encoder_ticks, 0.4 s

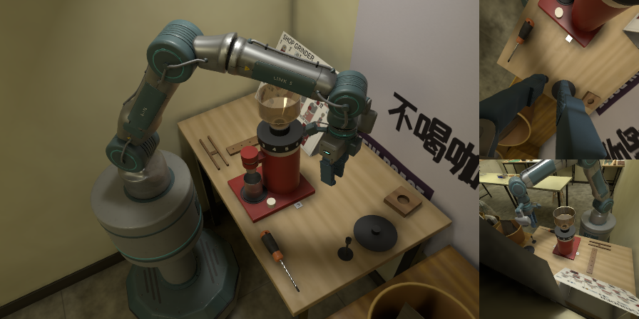R joints 36 29 78 1 74 25, 520 -347 256, 0 1 -100, 87 49 0, 25. Torso joints 62. Base. Camera 157 -874 980, 15 67 -73, 94 -32 -10
2453,2373,2936,2054,2886,2332,25,62,0,0,2048

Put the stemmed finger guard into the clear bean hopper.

2506,2492,2917,2050,2779,2344,25,62,0,0,2048
